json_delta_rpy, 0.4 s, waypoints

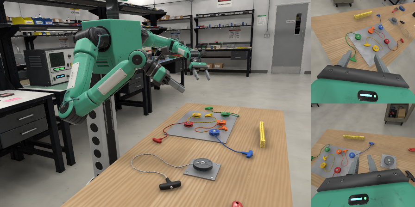R 596 -341 269, 73 32 -61, 40 -92 0, 27. L 527 248 204, 50 -59 -64, -68 -72 14, 72. Camera 917 -1211 477, -43 86 -28, 90 44 -5

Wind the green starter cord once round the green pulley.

{"right": {"position": {"x": -0.2, "y": -0.2, "z": 0.1}}, "left": {"position": {"x": 7.0, "y": 6.4, "z": -35.9}, "rotation": {"roll": 1.2, "pitch": -1.4, "yaw": -4.0}}}
